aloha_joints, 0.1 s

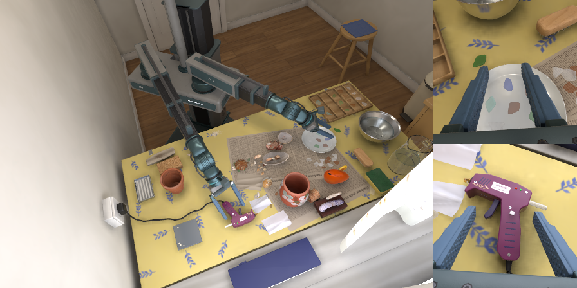R joints -51 183 188 10 -48 166, 614 574 36, 33 60 -73, 88 -48 0, 80. L joints 75 60 49 -38 -51 -129, 114 837 63, -29 73 -61, 93 37 0, 45. Torso joints 471. Camera 928 760 1031, -48 -32 -82, -42 90 -11
[1.306, 0.060, 0.049, -0.662, -0.886, -2.251, 0.56, -0.890, 0.183, 0.188, 0.166, -0.830, 2.900, 1.00, 0.471]

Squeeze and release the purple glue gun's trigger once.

[1.305, 0.061, 0.049, -0.656, -0.889, -2.253, 0.56, -0.893, 0.190, 0.196, 0.144, -0.899, 2.916, 1.00, 0.471]
